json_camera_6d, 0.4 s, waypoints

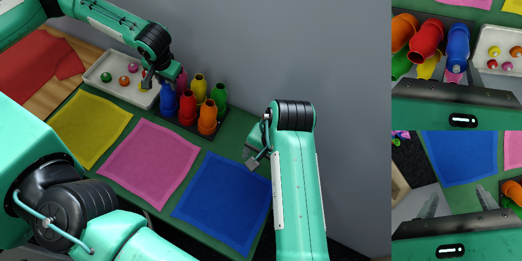R 167 83 692, -5 50 86, -83 -50 25, 77. L -92 -153 886, 7 35 94, -87 -43 23, 40. Base. Camera 841, 4 -51 -86
{"right": {"position": [0.167, 0.083, 0.692], "rotation": [-0.553, 0.707, -0.441, -0.832, -0.498, 0.245], "gripper": 0.077}, "left": {"position": [-0.092, -0.153, 0.886], "rotation": [-0.483, 0.833, -0.271, -0.873, -0.433, 0.225], "gripper": 0.040}, "base": [0.000, 0.000, 0.000]}

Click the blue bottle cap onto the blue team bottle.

{"right": {"position": [0.167, 0.083, 0.693], "rotation": [-0.553, 0.707, -0.441, -0.832, -0.498, 0.245], "gripper": 0.078}, "left": {"position": [-0.093, -0.150, 0.888], "rotation": [-0.461, 0.843, -0.276, -0.885, -0.414, 0.215], "gripper": 0.030}, "base": [0.000, 0.000, 0.000]}
